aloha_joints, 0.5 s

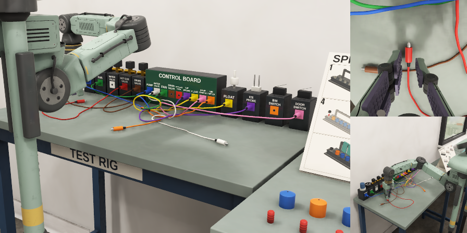R joints -1 107 -90 90 103 -91 102, 617 396 50, 7 -1 -100, -20 -98 0, 22. Torso joints 617. Base. Camera -339 -953 394, 72 65 -26, 67 -74 1
[-0.010, 1.870, -1.563, 1.569, 1.798, -1.593, 1.785, 0.18, 0.617, 0.000, 0.000, 0.000]

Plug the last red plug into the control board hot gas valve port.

[-0.011, 1.832, -1.603, 1.600, 1.768, -1.546, 1.823, 0.18, 0.618, 0.000, 0.000, 0.000]
